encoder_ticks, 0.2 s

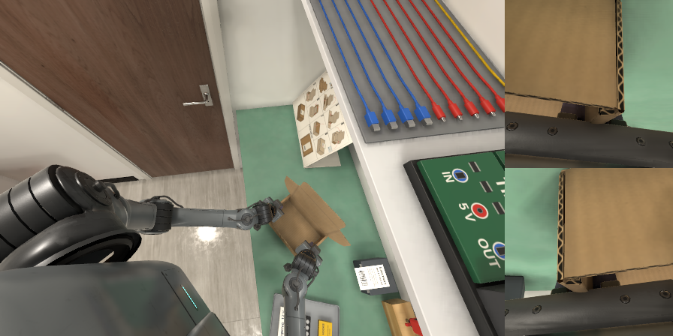R joints -4 9 -41 77 25 -43 24, 409 -107 24, 51 -3 -86, 6 100 0, 13. L joints -1 14 -43 77 15 -42 30, 425 117 25, 52 -3 -86, 5 100 0, 14. Torso joints 741. Base. Camera 199 43 970, 26 29 -92, 75 -67 0
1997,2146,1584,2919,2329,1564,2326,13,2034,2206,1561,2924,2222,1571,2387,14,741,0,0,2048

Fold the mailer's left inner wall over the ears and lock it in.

2001,2142,1579,2899,2335,1588,2331,3,2032,2208,1556,2917,2228,1590,2387,25,741,0,0,2048
